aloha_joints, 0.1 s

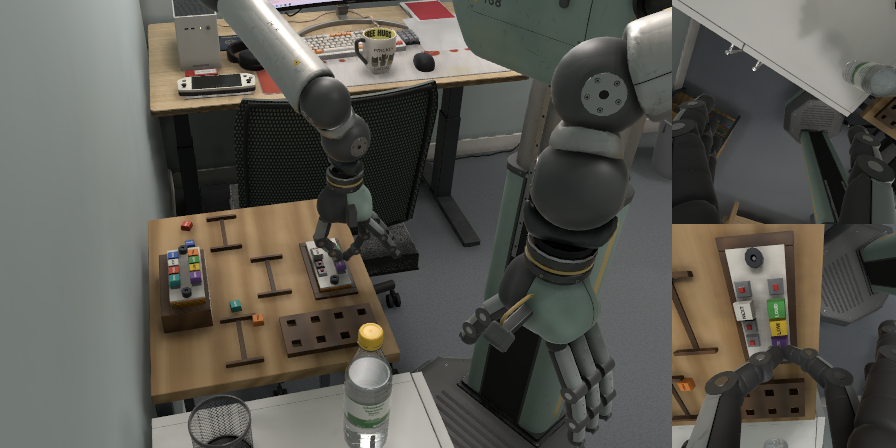R joints 75 35 -116 122 -66 -28 21, 325 -153 878, 0 -1 -100, -89 46 0, 0, tips 0 -9 144, 23 92 138, 0 6 146, -23 90 139. L joints -51 133 38 114 -61 15 -120, 484 309 1094, 0 0 -100, 0 -100 0, 126, tips 0 76 145, 23 -74 147, 0 -74 147, -23 -74 147. Torso joints 872. Camera 935 525 1629, -53 -60 -60, -76 65 1
[-0.884, 2.326, 0.670, 1.994, -1.062, 0.267, -2.103, 1.00, 0.000, 0.076, 0.145, 0.023, -0.074, 0.147, 0.000, -0.074, 0.147, -0.023, -0.074, 0.147, 1.308, 0.617, -2.019, 2.130, -1.160, -0.495, 0.367, 0.00, 0.000, -0.009, 0.144, 0.023, 0.092, 0.138, 0.000, 0.006, 0.146, -0.023, 0.090, 0.139, 0.872]

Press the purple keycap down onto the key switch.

[-0.884, 2.326, 0.670, 1.993, -1.061, 0.268, -2.103, 1.00, 0.000, 0.076, 0.145, 0.023, -0.074, 0.147, 0.000, -0.074, 0.147, -0.023, -0.074, 0.147, 1.290, 0.618, -2.026, 2.109, -1.137, -0.508, 0.341, 0.00, 0.000, -0.007, 0.143, 0.023, 0.093, 0.137, 0.000, 0.002, 0.144, -0.023, 0.090, 0.138, 0.872]
